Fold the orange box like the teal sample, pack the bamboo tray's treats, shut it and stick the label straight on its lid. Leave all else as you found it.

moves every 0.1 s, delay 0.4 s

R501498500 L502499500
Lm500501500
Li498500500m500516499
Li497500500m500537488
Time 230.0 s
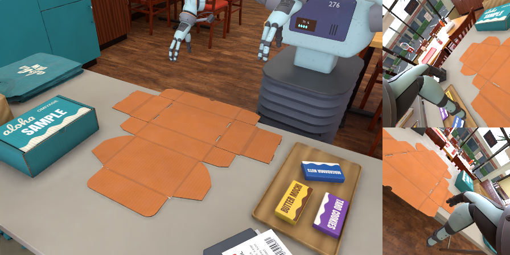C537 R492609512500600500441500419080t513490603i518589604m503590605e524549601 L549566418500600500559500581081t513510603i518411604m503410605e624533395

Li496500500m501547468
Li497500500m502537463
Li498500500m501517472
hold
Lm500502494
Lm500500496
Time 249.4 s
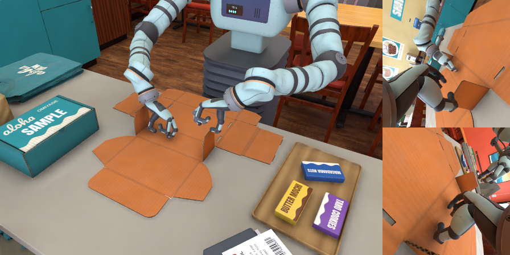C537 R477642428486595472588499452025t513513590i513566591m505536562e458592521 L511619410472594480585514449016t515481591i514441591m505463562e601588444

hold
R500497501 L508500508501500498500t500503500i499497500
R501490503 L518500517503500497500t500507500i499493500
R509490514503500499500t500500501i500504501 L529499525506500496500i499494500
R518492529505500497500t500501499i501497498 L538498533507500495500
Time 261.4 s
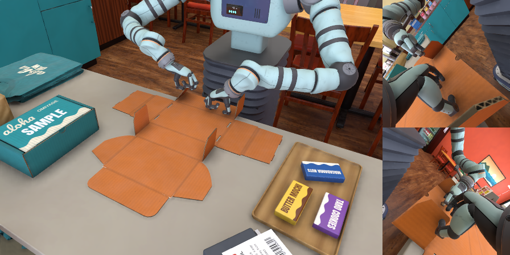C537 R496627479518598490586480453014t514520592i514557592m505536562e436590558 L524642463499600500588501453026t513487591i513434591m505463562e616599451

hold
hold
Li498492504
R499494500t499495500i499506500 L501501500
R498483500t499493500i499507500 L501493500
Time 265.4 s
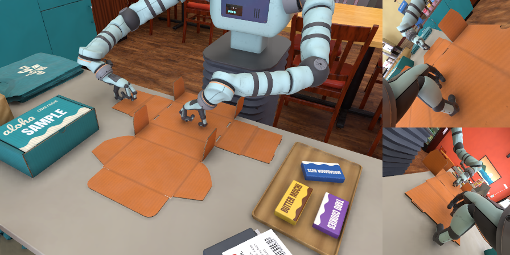C537 R442640478523596487585474455027t513511591i513566592m505536562e436590557 L503642445499600500588501453024t514487591i513436591m505463562e593594449

R511482494500500499500 Li499494503
R512482493 Lt499501501
R515484492t501505498 Li498493503
R517486491
R517491491 Li498492502
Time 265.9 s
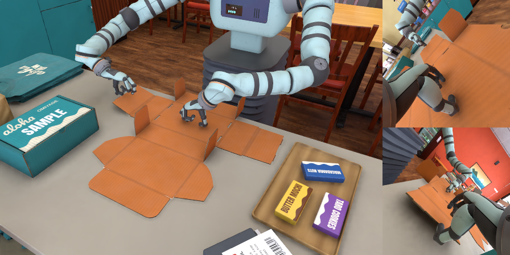C537 R444633477531594483583465456026t513512591i513566592m505536562e436589558 L503642445500600500588500453024t514486590i514437591m505463562e593594449

R518496491t500502500
R519499490501499500500 Li498491502
R520500489501499502500t500498502
R524494487502500504500t500497502
R528487485504500505500t500495503
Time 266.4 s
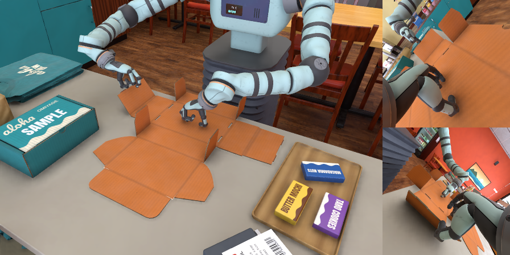C537 R449625474531594483582465455021t513517588i513566592m505536562e435587558 L503642445500600500588500453025t513487591i513436591m505463562e593594449

R531482483504500506500t501495503 Li499493503
R532479482504500506500t501496501 L501505500
R529483484503500506500t500498500
R526488486503500506500 Lt500501501i498493503
R520493489503500505500
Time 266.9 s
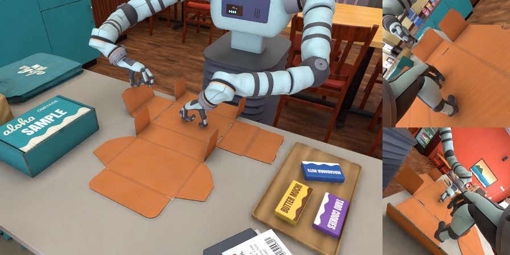C537 R462620467523597488585474455023t513515590i513566592m505536562e434585554 L503642445499600500588501453025t513486590i513434591m505463562e593595449

R513494493502500503500
R502486499501500502500
R491477505501500503500e493480502
R482472511501500503500
R477471513501500502500
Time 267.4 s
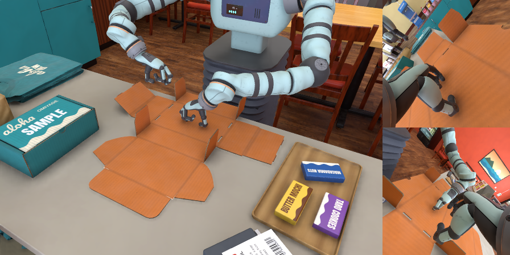C537 R475613460512599494587487453026t513513591i513566592m505536562e436579543 L503642445499600500588501453025t513486590i513434591m505463562e593594449

R479478511 Li498494504
R485488508
R492495504 Lt501501501
hold
R500499500 Li498493503
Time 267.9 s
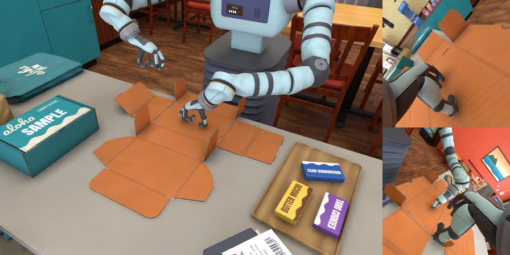C537 R468600464507600495588491453026t513513591i513566592m505536562e432569545 L503642445499600500588501453026t513487590i513434591m505463562e593594449

hold
R499500501 Lt501501500
R492506504499500498500
R485512508498500496500
R478517513498500495500
R472521516497500494500 Li498492503
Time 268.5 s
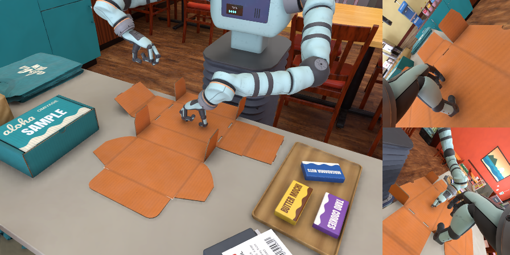C537 R465599466508600496588491453026t513513591i513566592m505536562e431567547 L503642445499600500588501452026t513487591i513435592m505463562e593594449

R471524517496500493500
R472526516496500493500 Lt501500500
R476529513496500493500
R481533511497500493500 Lt502500500
R486535508497500494500
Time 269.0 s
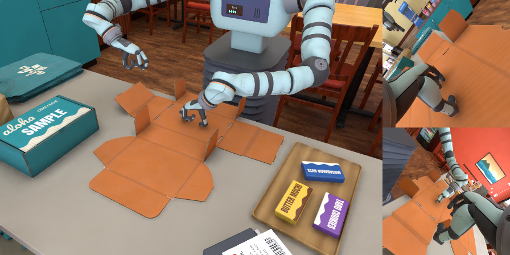C537 R454608472517598491587481454026t513513591i513566592m505536562e430572555 L503642445499600500588501452026t513487591i513435592m505463562e593594449

R491534505497500495500
R498530502498500497500 Li498492502
R505523498
R513514493 Lt501500500
R518504489
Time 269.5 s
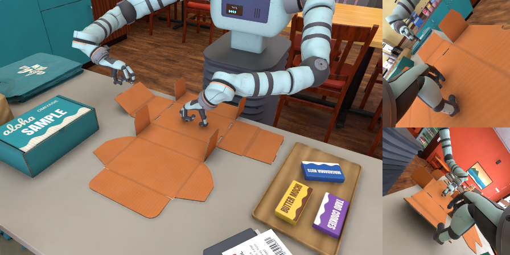C537 R443625478530594484583466456026t513513591i513566592m505536562e433583560 L503642445499600500588501452026t514487590i513435592m505463562e593595449

R517495491
R513489494 Li498492503
R510487495
R510486494t500501500
R511485493e496492497 Lt500500501
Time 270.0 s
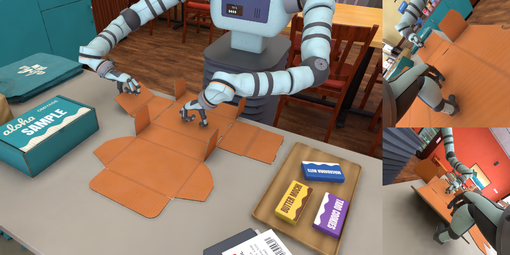C537 R448634475532593483582464456026t513513591i513566592m505536562e437590557 L503642445499600500588501452026t515487590i513434591m505463562e593594449

R514482492501500501500e496490496
R520478489503500504500
R526476486504500507500
R530476483504500508500 Li498493503
R532479482504500507500
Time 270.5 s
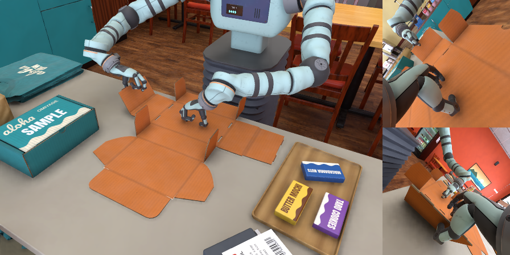C537 R454627471531594484583465456025t513513591i513566592m505536562e435588557 L503642445499600500588501452026t515487590i513434591m505463562e593595449

R531485483504500507500
R528490485504500506500
R522494488503500504500t500502499
R514494492501500504500
R503486499501500503500
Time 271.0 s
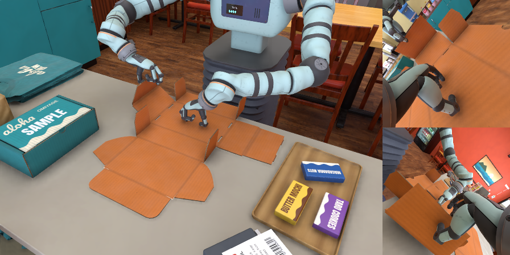C537 R469615463518598491586480454026t513513591i513566592m505536562e434580549 L503642445499600500588501453026t515487590i513434591m505463562e593594449

R491477505501500502500
R482472510501500502500
R477471513501500502500
R480479511501500501500t500499501 Lt499501500
R485488508
